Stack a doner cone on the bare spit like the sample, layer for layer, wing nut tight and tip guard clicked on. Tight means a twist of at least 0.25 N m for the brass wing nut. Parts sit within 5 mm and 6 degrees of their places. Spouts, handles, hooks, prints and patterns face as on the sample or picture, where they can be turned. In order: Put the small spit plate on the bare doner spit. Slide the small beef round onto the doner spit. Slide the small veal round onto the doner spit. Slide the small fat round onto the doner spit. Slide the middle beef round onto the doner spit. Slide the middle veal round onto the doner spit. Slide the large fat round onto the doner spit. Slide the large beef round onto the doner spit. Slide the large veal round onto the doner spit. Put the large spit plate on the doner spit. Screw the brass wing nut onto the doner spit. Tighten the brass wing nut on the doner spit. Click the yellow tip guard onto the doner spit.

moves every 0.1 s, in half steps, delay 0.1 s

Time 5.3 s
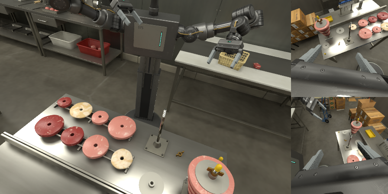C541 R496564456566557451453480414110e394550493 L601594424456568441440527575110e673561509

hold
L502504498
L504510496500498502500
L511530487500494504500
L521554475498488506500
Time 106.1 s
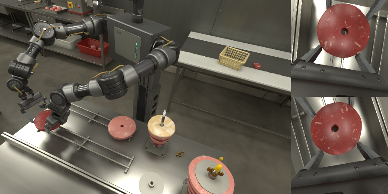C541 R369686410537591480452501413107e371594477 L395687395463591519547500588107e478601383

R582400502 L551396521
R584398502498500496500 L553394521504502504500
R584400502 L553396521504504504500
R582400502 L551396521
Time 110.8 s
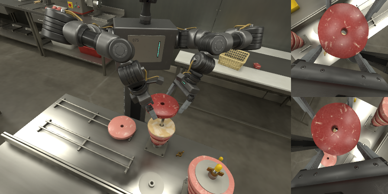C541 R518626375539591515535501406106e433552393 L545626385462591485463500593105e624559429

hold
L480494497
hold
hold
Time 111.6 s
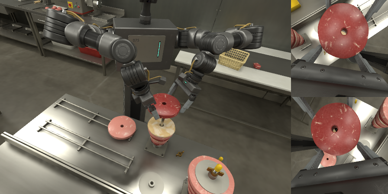C541 R519626375539591516536501407106e435552392 L546626385462591484462500593106e625559430

R527496515 L498492504
R529496516 L500494504
R527496515 L498494504
R523496513
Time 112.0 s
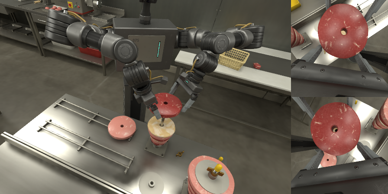C541 R522626376539591516536501407106e436552392 L548626387462591484462500593106e627560432

R517498511 L488496499
R514510509 L484506497
R514526509 L484524497
R516552509 L484550495
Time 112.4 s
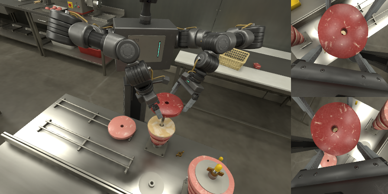C541 R523627376539591516536501407106e437553392 L550627387462591484462500593105e628560432

R516576509 L486576495
R516596509 L486594495
R516602509 L486600495
R516594509 L484592497
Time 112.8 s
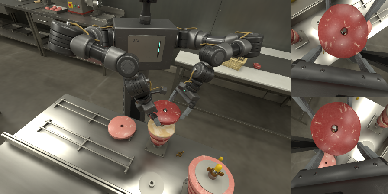C541 R523641376539591516536501407106e438562388 L550642387462591484462500593105e629570429

R513576511 L484576497e499554486
R513550511 L484548497
R515530511500498494504 L484526497498502506504
R516510509 L484508497
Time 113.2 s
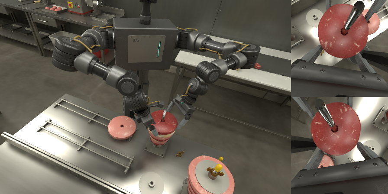C541 R523658376539591516536501407106e439572384 L550659387462591484462500593105e629580426

R514500507
hold
L488496497
R508498504 L492496498
R504498504 L496496500
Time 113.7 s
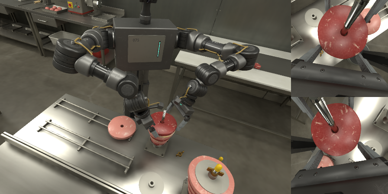C541 R523660377539591516536501407110e439574384 L549660387461591484463500593110e629582426

R496498500 L504496504498502504500
R490498497 L510496507
R490498497 L510498507
R494500500
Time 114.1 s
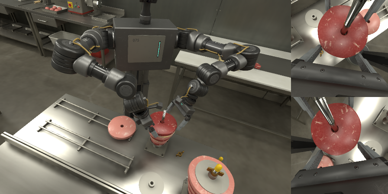C541 R522660376541590516536500407110e438574384 L550660387460590484463500593109e631582427

hold
hold
hold
R498498500 L502498502
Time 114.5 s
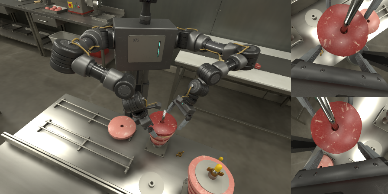C541 R521660376541590516537500407110e437574384 L551660388459590484464500593109e632582428

R496496500 L504496502
R492492498 L508492502
R486492495 L512488507
R472496501 L519478519502500494500
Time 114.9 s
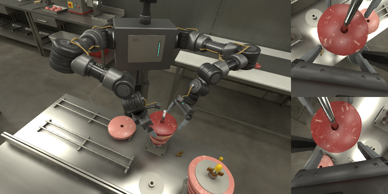C541 R521659376541590516537500407110e436574384 L552659388459590484464500593109e632582428

R453502510 L518466535505498488500
R429514522e435498511 L497450558507496482500
R410524531500498498500 L470444577509494480500
R410532535500496498500 L440450581509494484500e435428475
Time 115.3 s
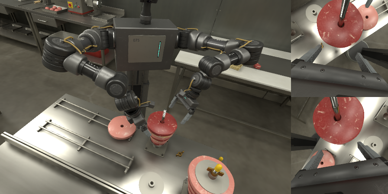C541 R512660378541590516536500407110e427573386 L555653395466593486462500593109e632575430

R416534532502496498500 L416466576507492490500e420440464
R428536528502494498500 L402486565504492496500e404460455
R437538527502494498500 L397502555504492502500e396480450
R441540527500492500500 L394518544502494506500
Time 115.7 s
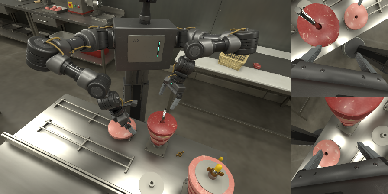C541 R495667385542589518539500408110e412577390 L539645410474596488457500590109e617563423

R441540527500492500500 L392534540500494506500
R441542525500492500500 L396554531498494508500
R441542521500494500500 L405570519497494510500
R445542517500494500500e459536520 L420586506495496510500
